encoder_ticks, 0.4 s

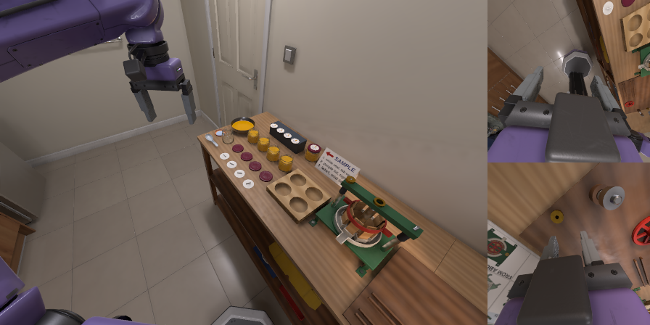R joints 150 69 -95 66 62 -65 63, -27 -780 88, 0 1 -100, -23 97 1, 45. L joints 152 34 48 82 -1 -122 75, 493 228 483, 0 0 -100, 0 -100 0, 94. Torso joints 810. Base. Camera 130 8 709, 70 8 -71, 11 -99 0
3756,2836,963,2803,2750,1306,2767,45,3774,2432,2597,2980,2035,656,2903,94,810,0,0,2048

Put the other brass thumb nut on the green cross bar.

3747,2970,940,2639,2794,1273,2824,45,3773,2432,2597,2979,2034,656,2903,94,810,0,0,2048
